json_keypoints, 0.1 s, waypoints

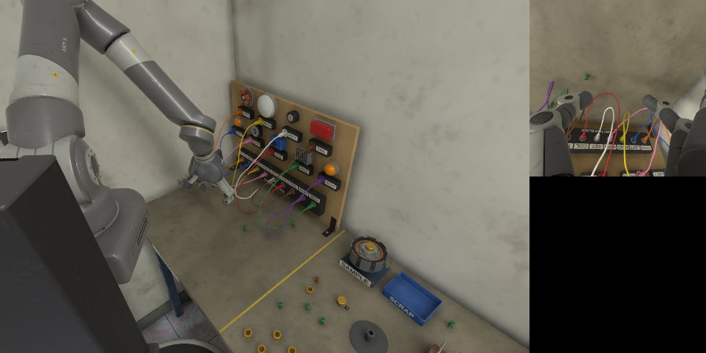R 409 -212 191, 24 -4 -97, 60 79 12, 77, tips 0 -51 175, 30 125 157, 0 49 177, -30 125 157. Base. Camera -367 -329 798, 82 -6 -58, -7 -100 0
{"arm": {"points": [379.3, -207.3, 307.7, 379.4, -250.5, 185.7, 437.9, -173.9, 197.2], "thumb": [0.0, -51.1, 175.3], "index": [30.3, 124.5, 157.2], "middle": [0.0, 49.3, 177.3], "ring": [-30.3, 124.7, 156.8]}, "base": [0.0, 0.0, 0.000]}

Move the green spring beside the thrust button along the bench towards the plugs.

{"arm": {"points": [381.6, -204.9, 312.1, 379.5, -247.6, 189.5, 439.4, -169.7, 201.3], "thumb": [0.0, -52.0, 175.9], "index": [30.3, 124.4, 157.3], "middle": [0.0, 50.7, 178.5], "ring": [-30.3, 124.8, 156.7]}}
